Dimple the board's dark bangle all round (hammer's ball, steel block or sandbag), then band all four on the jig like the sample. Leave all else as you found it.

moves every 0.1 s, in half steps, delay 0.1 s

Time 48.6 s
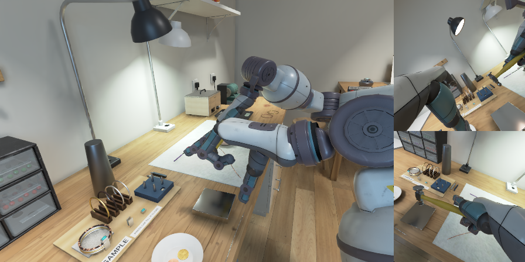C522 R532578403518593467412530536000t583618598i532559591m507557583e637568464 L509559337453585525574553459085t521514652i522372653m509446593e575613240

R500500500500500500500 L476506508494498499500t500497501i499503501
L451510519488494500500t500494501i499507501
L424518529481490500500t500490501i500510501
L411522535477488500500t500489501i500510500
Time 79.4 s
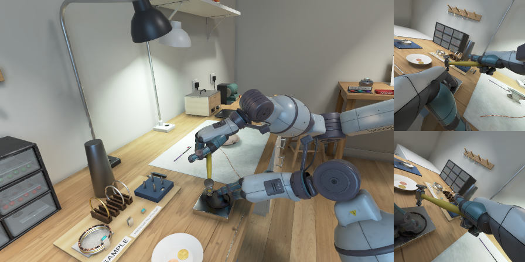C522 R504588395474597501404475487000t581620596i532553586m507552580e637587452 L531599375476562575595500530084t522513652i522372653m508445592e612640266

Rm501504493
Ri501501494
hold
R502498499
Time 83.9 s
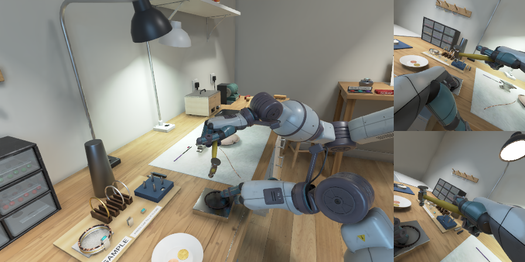C522 R504589397452587493414451484000t581619597i532550572m506552580e649599451 L533599369491562578599500512084t522513652i522372653m508445592e609637250

R509474504500518477500i500503499
R515436505490534454500
R514418503489534453500
R512446500495520470500
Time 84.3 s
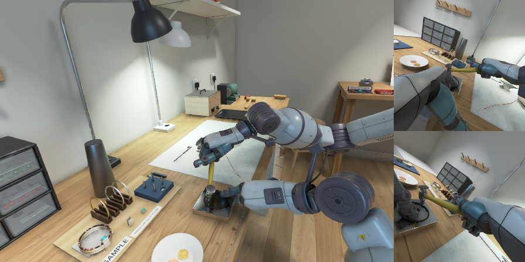C522 R506594398466594502406466490000t582619596i532551572m506553579e642597448 L533599369490562578599500512084t522513652i522372653m508445592e609637251

R507478500499508487500
hold
hold
hold
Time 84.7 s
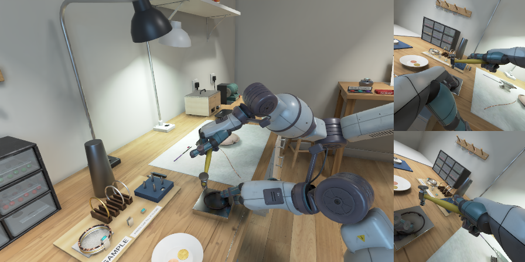C522 R508587398479598502402479499000t582619597i532551572m506553579e634591447 L533599369491562578599500512084t522513652i522372653m508445592e609637250

hold
hold
R498500501
hold
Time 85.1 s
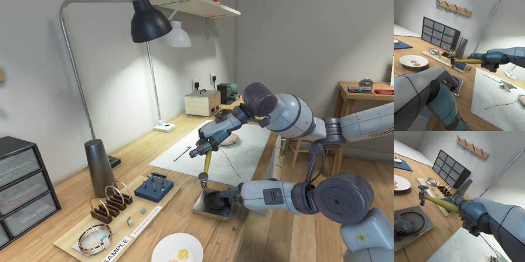C522 R508587398479598503402479499000t582619597i532551572m506553579e634591447 L533599369491562578599500512084t522513652i522372653m508445592e609637250

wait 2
L500500500
hold
R503482501493500507500 L501500497500502500500
R511446503478496526500 L500496488500508500500
R519410504463494542500 L498494482500512500500
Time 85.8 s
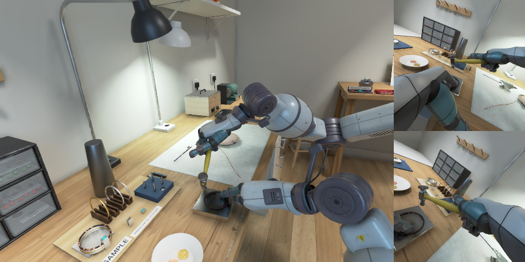C522 R507586398478598501402478500000t582619597i532551572m506553579e635592447 L533599369491562578599500512084t522513652i522372653m508445592e609637250

R522394505454494548500 L501496483500512500500
R518408503460494542500e552538503 L503502489500508500500
R508448502475496525500 L498506494500504500500
R496534500509498506500
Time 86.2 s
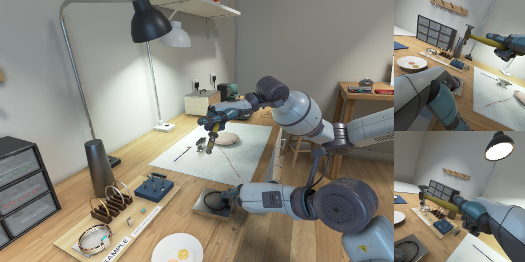C522 R510569397455587479411455504000t582619597i532551572m506553579e646599449 L534598366496562578600500505084t522513652i522372653m508445592e607635244

R474676504559500489500
R467748507584500483500e515526486
R480678506558498487500e509518487
R496538500518502487500e481490496
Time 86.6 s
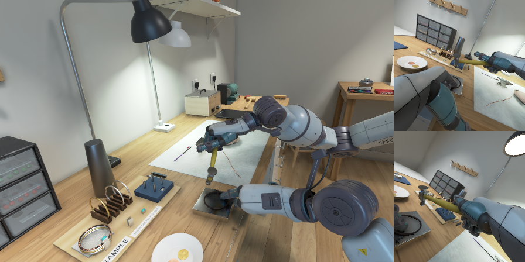C522 R507587399454588495412453494000t582619597i532551572m506553579e649603447 L533599366497562578600500504084t522513652i522372653m508445592e607635243

R503446493492514465500e424452491
R500414488487520454500e393428487
R500426488491514468500
R504470495498506485500
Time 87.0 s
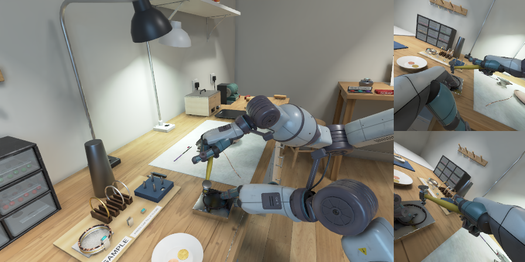C522 R506591398472596503404472496000t582619596i532551571m506553579e638597446 L533599366497562578600500504084t522513652i522372653m508445592e607634243

hold
R500496500 Li500498499
hold
hold
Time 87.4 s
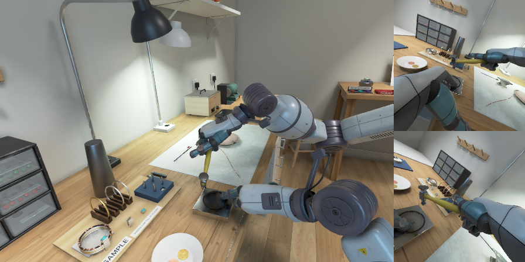C522 R507587398479598503402479499000t582619597i532551572m506553579e634593445 L533599366497562578600500504084t522513652i522372653m508445592e607634243

hold
Li500495498
hold
Li500496498
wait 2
Li499494498
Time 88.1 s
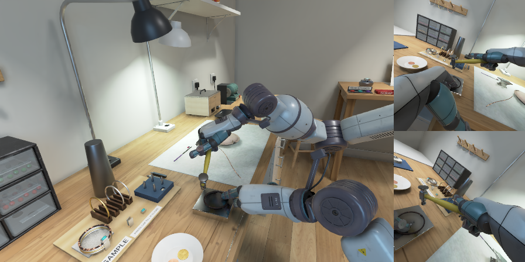C522 R507587398479598503402479498000t582619597i532551572m506553579e634593445 L533599366497562578600500504083t522513652i522375654m508445592e607634243

hold
hold
Li500499499
Li500501500
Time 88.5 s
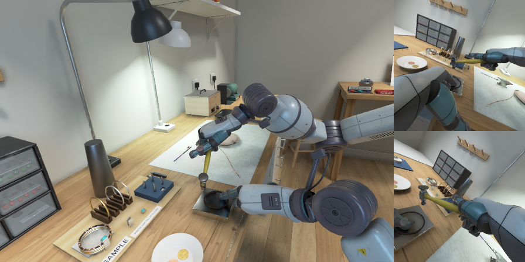C522 R507587398479598503402479498000t582619597i532551572m506553579e634593445 L533599366497562578600500504085t522513652i521370652m508445592e607634243

hold
hold
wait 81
R524420504461500520500 L500496493500506500500
R543352508429498538500 L500494486500512500500
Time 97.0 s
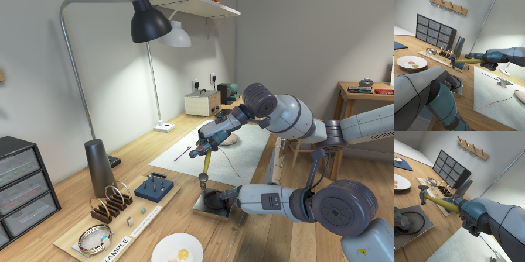C522 R507587397478598502402478499000t582619597i532551572m506553579e634593445 L533599366497562578600500504085t522513652i521371652m508445592e607634243

R542366514439500534500 L500494486500512500500
R516466507480500513500 L503502489500510500500e491486468
R482630509540500492500 Le496492479
R464744518581498482500 L495506496
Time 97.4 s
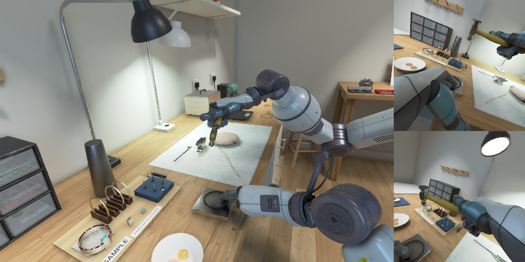C522 R512569398462589475408462507000t582619597i532551572m506553579e642599446 L534598363503562578600500496085t522513652i521371652m508445592e605632238

R476710518570498484500e516520495
R493580511531500492500
R506458510500506488500i501502499
R507414512490510480500i501502498m500503494
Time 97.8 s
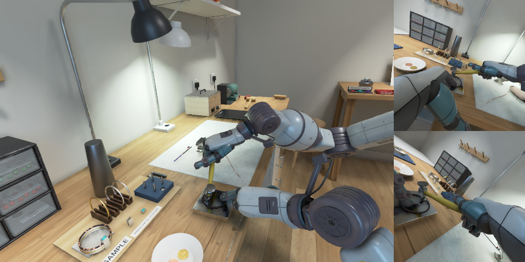C522 R508599402469595507405470494000t583620595i532553572m507552577e645602446 L533599363503562578600500496085t522513652i521370652m508445592e605631236

R504418510490508485500
R503460501m501503495
Rm501503495
R501496502502500499500m500503495
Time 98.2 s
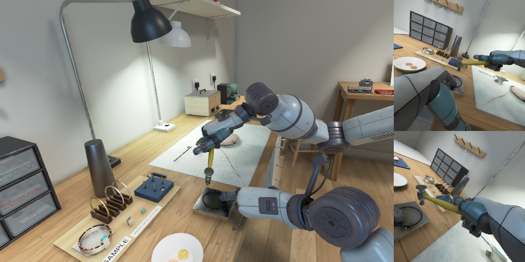C522 R510587403479598503402479500000t583618597i533553572m507551575e638596446 L533599363503562578600500496085t522513652i521370652m508445592e605631236

Rm500503495
R500498500m500503495
Rm500503495
Rm500503495
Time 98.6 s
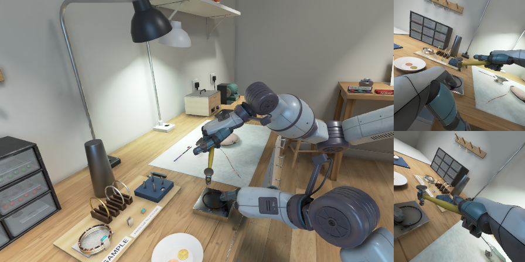C522 R510587403479598504402479500000t583618597i533553571m507551573e637595446 L533599363503562578600500496085t522513652i521370652m508445592e605631236

Rm500503495
Rm500503495
Rm500503495
Rm500503495
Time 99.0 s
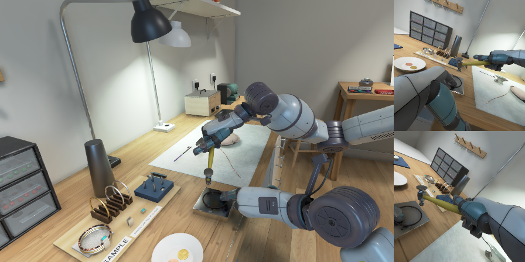C522 R510587403479598504402479500000t583618598i533553571m507550572e637595446 L533599363503562578600500496085t522513652i521370652m508445592e605631236

Rm500503495
hold
hold
hold
R514418489459506509500 L496498493500506500500
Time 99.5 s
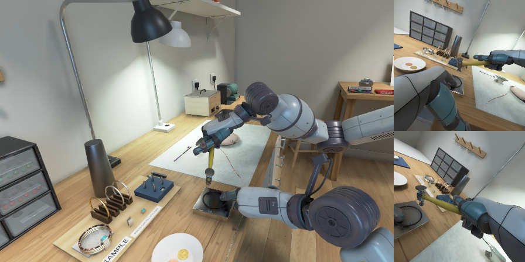C522 R510587403479598504402479500000t583618598i533553572m507550568e637595446 L533599363503562578600500496085t522513652i521370652m508445592e605631236

R527350479425512516500e499508491 L490494485500510500500
R525364484436510514500t499501500e497504492 L491496482500512500500
R510468494479504501500t501500500e502504496 L496502486502510499500
R485630514540500489500 L495508492
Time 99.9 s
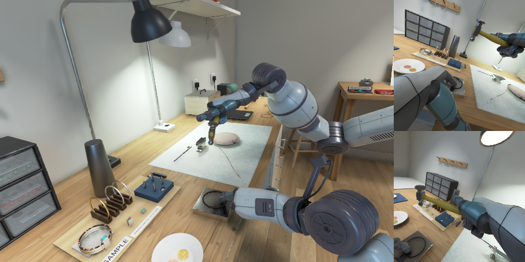C522 R514566399471592472404474514000t583618598i533553572m507550567e637596446 L532598361508562578599500489085t522513652i521371652m508445592e603629232

R471740530582500479500
R481708526569498482500i500502498m500503499 L498502501
R494580513
R507454507501500502500t499500501
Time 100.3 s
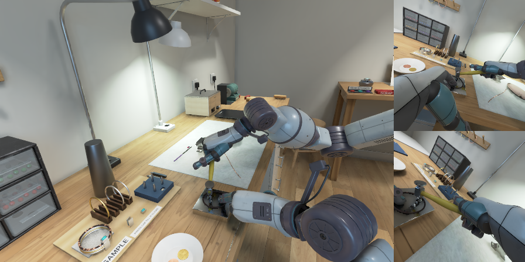C522 R510600405481598510402480504000t584619596i533554572m507552567e641600444 L531599360509562578599500488085t522513652i522371652m508445592e603628230

R511406507491502501500i500502498m500503499e477464517
R506414506491502501500
R501462502
hold
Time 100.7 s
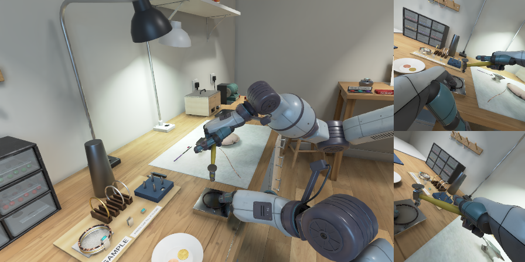C522 R511587406480598506402480506000t584618598i533554571m507553566e638595447 L532599360510562578599500488085t522513652i521371652m508445592e603628230

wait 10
Li501500500
Li501501500
hold
Li499500500
Li499499500
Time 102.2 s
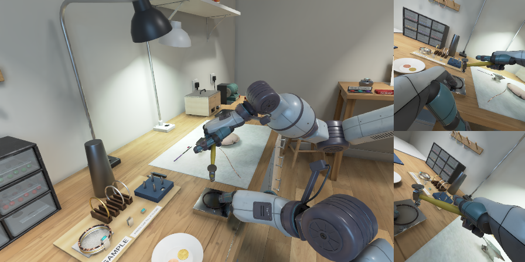C522 R511587406480598506402480506000t584618598i533554571m507553566e637595447 L532599360510562578599500488085t522513652i522372653m508445592e603628230

hold
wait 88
R508420479466512521500 L499496498500502500500
R514354463439520538500 L498494497
R515368467449516535500m500503500 L500496496500504500500
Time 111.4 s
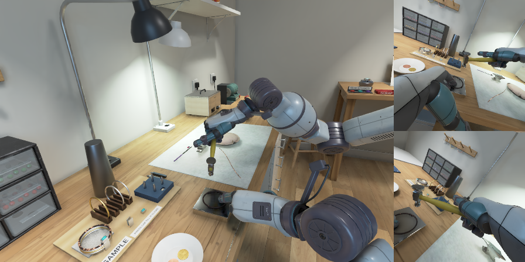C522 R511578403472596494405473514000t584618598i533554571m507553566e638596446 L531599360510562578599500487085t522513652i521370652m508445592e602628230

R505470490484506512500 L500502496
R483632518542502492500e531518509 L498506497
R473746536583500481500e546526509 L498506501
R483712530570500484500e537524503
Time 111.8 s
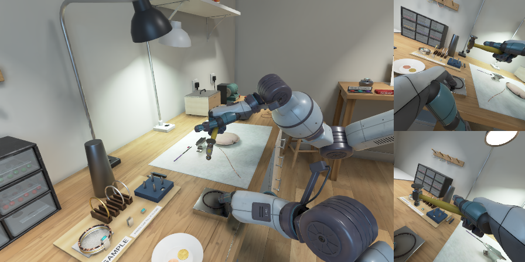C522 R511582403466594499407467517000t583618598i533554571m507554566e640600443 L532599359511562578599500486085t522513652i521370652m508445592e602627229

R497580514531500492500e512508500
R508458505500504493500e477478505
R511412503490506488500
R508418502489506490500
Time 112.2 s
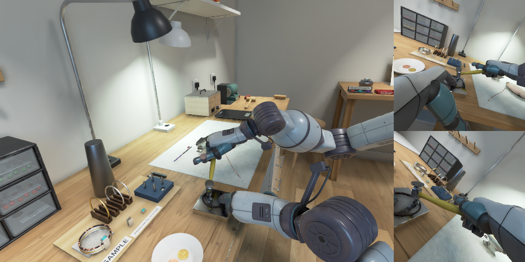C522 R510595406473595516405470513000t583619597i533554571m507554567e643602444 L532599359511562578599500486085t522513652i522370652m508445592e602627229

R504460500
R502496499
R499498498502500499500 L500500500
hold
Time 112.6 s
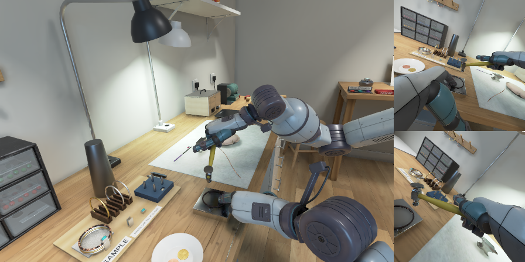C522 R512587406476596514405474515000t583619598i533554571m507554567e638598444 L532599359511562578599500486085t522513652i522370652m508445592e602627229

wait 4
Li500501500
hold
Li500502500
Li500503501
Li500504501
Li500506502
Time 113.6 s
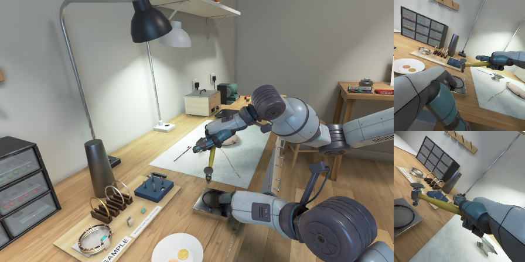C522 R511587406476596514405474515000t583619598i533554571m507554567e637598444 L531599359511562578599500486085t522513652i522371652m508445592e602627229

Li500507502
R500498500498500501500 Li500507502
R505448492477502517500 L496500498500504500500i500506501
R513370480446504539500 L490496492500510500500i499506501
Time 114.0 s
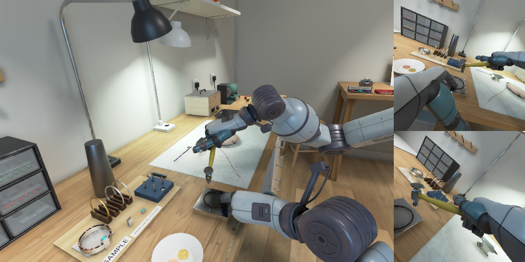C522 R511587406476596514405474515000t583619598i533554571m507554567e637598444 L531599359511562578599500486082t522513652i523377654m508445592e602627229

R518356479441504542500e516526488 L486496490499512498500
R512420490e510514494 L488498489499510498500i499500500
R497566514519500500500e531516509 L491504494500506500500i500491498
R484716538572500483500e558528513 L493506497i500489498
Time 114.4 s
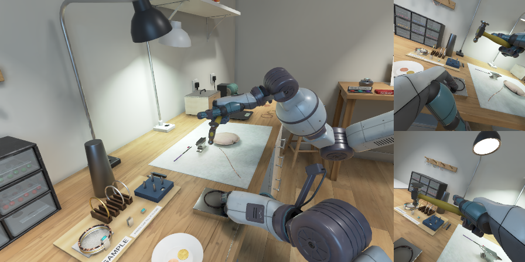C522 R514565402456589487412461527000t583618598i533554571m507554566e640602442 L530598358516562577598500479079t522514651i522382655m508445592e599623225

R488742541580500480500e560532512 Li500491498
R496638524547498489500e531518504 Li500496499
R505494504508502490500e484488501
R512424497489510479500m500502498
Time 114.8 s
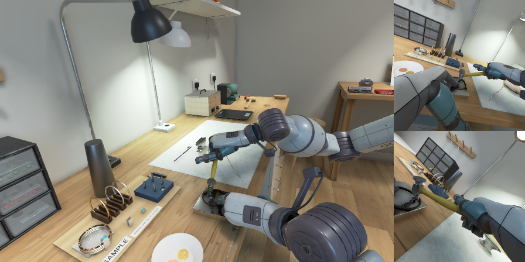C522 R511599409464590523409461511000t582621595i533554572m507554568e649606444 L529599357517562577598500478085t522514651i522372653m508445592e599623224

R510408496489512479500 L498502501
R506442494493506488500
R505486497498502494500
hold
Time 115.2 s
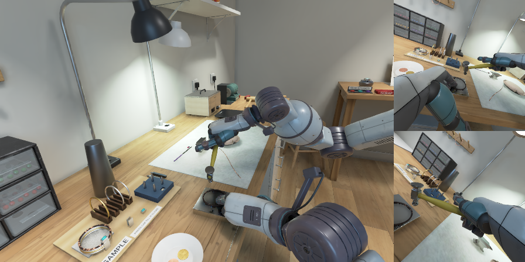C522 R514587408475595518406472518000t583619598i533554571m507554566e639600443 L529599357517562577598500478084t522513652i522372653m508445592e599623224

R500498500
hold
hold
hold
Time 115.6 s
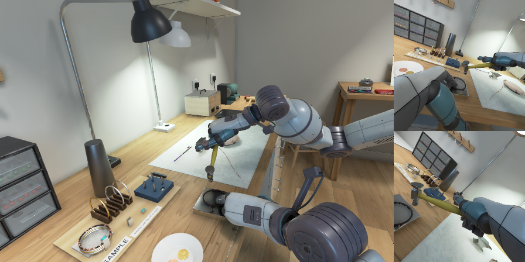C522 R514587408476595519405473518000t583619598i533554571m507554566e639600443 L529599357517562577598500478084t522513652i522372653m508445592e599623224

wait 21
R504420483465498527500e513514499 L496496498500506500500
R508352471434498549500e519530486 L492492495500510500500
R511366479444498542500 L492494495500510500500
R506466494482498516500 L496500498500506500500
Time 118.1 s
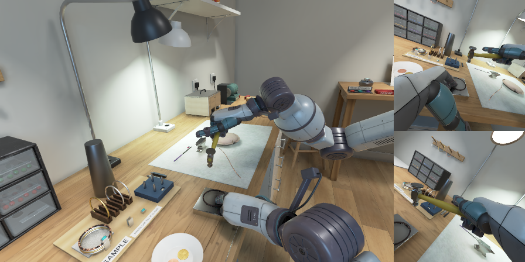C522 R514573405462592499410463524000t583618598i533554571m507554566e640602442 L528599357519562576597500475084t522513652i522372653m508445592e597621223

R495628522541500493500 L494508499
R493740545581500482500e576534519
R498708539569498482500e563528514
R505580518530500491500e520504506
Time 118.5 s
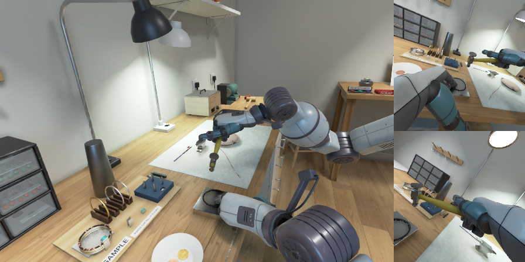C522 R514589408461591514410459516000t583618598i533554571m507554566e648607443 L527599356522562575596500472084t522513652i522372653m508445592e596620222

R511460498498508485500e461474501
R515416493487514472500
R512418493488510477500
R507458493
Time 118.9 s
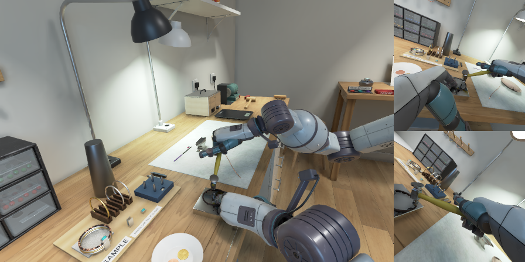C522 R516592410471593522407468517000t583619597i533554571m507554566e645604443 L528599357521562575596500473084t522513652i522372653m508445592e596620222

hold
R500496500
hold
hold
